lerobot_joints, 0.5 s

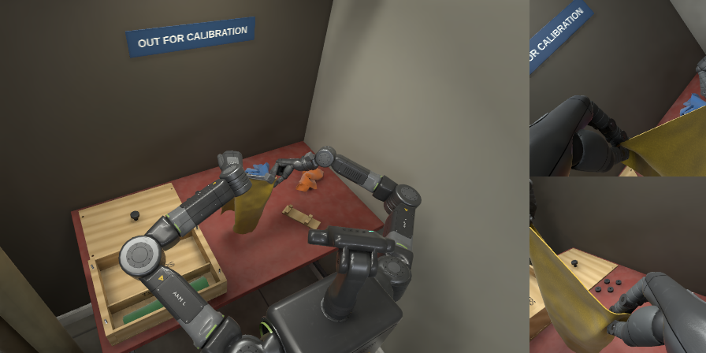R joints 86 56 -76 90 112 -49 19, 546 -179 1110, -13 62 -78, 95 30 9, 0, tips 14 41 125, 24 48 125, 6 52 126, -10 43 56, -22 41 51. L joints 108 26 -81 100 55 -69 57, 551 -6 1232, 41 -9 -91, -83 38 -41, 0, tips 14 -38 126, 24 -47 125, 8 -50 126, -10 -43 56, -22 -41 51. Torso joints 325. Base. Camera -194 369 2026, 60 -40 -69, -49 -87 9
{"right_j1.pos": 86.3, "right_j2.pos": 56.4, "right_j3.pos": -76.4, "right_j4.pos": 89.8, "right_j5.pos": 111.9, "right_j6.pos": -48.9, "right_j7.pos": 19.3, "right_grip.pos": 0, "right_thumb_x.pos": 13.7, "right_thumb_y.pos": 40.6, "right_thumb_z.pos": 125.3, "right_index_x.pos": 24.0, "right_index_y.pos": 48.4, "right_index_z.pos": 125.1, "right_middle_x.pos": 6.4, "right_middle_y.pos": 52.2, "right_middle_z.pos": 125.9, "right_ring_x.pos": -10.0, "right_ring_y.pos": 42.9, "right_ring_z.pos": 55.9, "right_little_x.pos": -21.8, "right_little_y.pos": 41.4, "right_little_z.pos": 51.1, "left_j1.pos": 107.9, "left_j2.pos": 25.9, "left_j3.pos": -81.5, "left_j4.pos": 100.2, "left_j5.pos": 55.3, "left_j6.pos": -69.0, "left_j7.pos": 56.8, "left_grip.pos": 0, "left_thumb_x.pos": 13.5, "left_thumb_y.pos": -38.0, "left_thumb_z.pos": 125.5, "left_index_x.pos": 24.1, "left_index_y.pos": -46.8, "left_index_z.pos": 124.6, "left_middle_x.pos": 7.7, "left_middle_y.pos": -50.3, "left_middle_z.pos": 126.2, "left_ring_x.pos": -10.0, "left_ring_y.pos": -43.3, "left_ring_z.pos": 55.8, "left_little_x.pos": -21.8, "left_little_y.pos": -41.5, "left_little_z.pos": 51.1, "t1.pos": 325.4, "forward.pos": 0.0, "left.pos": 0.0, "turn_left.pos": 0.0}

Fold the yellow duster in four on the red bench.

{"right_j1.pos": 93.6, "right_j2.pos": 53.3, "right_j3.pos": -80.1, "right_j4.pos": 88.1, "right_j5.pos": 96.4, "right_j6.pos": -52.2, "right_j7.pos": 23.9, "right_grip.pos": 0, "right_thumb_x.pos": 16.9, "right_thumb_y.pos": 59.1, "right_thumb_z.pos": 118.8, "right_index_x.pos": 20.9, "right_index_y.pos": 39.5, "right_index_z.pos": 122.1, "right_middle_x.pos": 5.6, "right_middle_y.pos": 44.1, "right_middle_z.pos": 121.8, "right_ring_x.pos": -9.9, "right_ring_y.pos": 42.5, "right_ring_z.pos": 55.8, "right_little_x.pos": -21.2, "right_little_y.pos": 40.5, "right_little_z.pos": 51.7, "left_j1.pos": 104.7, "left_j2.pos": 23.9, "left_j3.pos": -82.5, "left_j4.pos": 92.5, "left_j5.pos": 57.4, "left_j6.pos": -67.7, "left_j7.pos": 53.8, "left_grip.pos": 0, "left_thumb_x.pos": 16.3, "left_thumb_y.pos": -58.1, "left_thumb_z.pos": 118.3, "left_index_x.pos": 20.9, "left_index_y.pos": -40.0, "left_index_z.pos": 121.5, "left_middle_x.pos": 5.9, "left_middle_y.pos": -42.0, "left_middle_z.pos": 120.9, "left_ring_x.pos": -10.4, "left_ring_y.pos": -42.9, "left_ring_z.pos": 55.6, "left_little_x.pos": -21.4, "left_little_y.pos": -41.5, "left_little_z.pos": 51.2, "t1.pos": 325.4, "forward.pos": -0.1, "left.pos": 0.0, "turn_left.pos": 0.0}
